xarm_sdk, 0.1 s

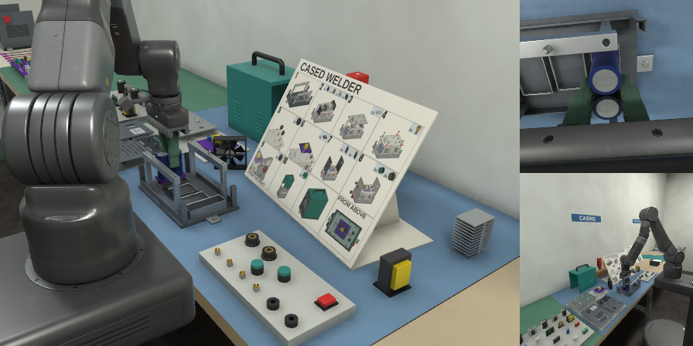R 342 321 870, 0 0 -100, -1 100 0, 27. Base. Camera -75 -642 1339, 51 74 -44, 83 -56 0
arm.set_servo_cartesian([342.4, 321.1, 869.8, 179.8, -0.1, -179.5])
arm.set_gripper_position(210)
base.move(0.0, 0.0, 0.0)

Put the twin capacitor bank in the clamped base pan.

arm.set_servo_cartesian([342.2, 321.1, 868.2, 180.1, 0.3, -179.5])
arm.set_gripper_position(0)
base.move(-0.1, 0.2, 0.0)
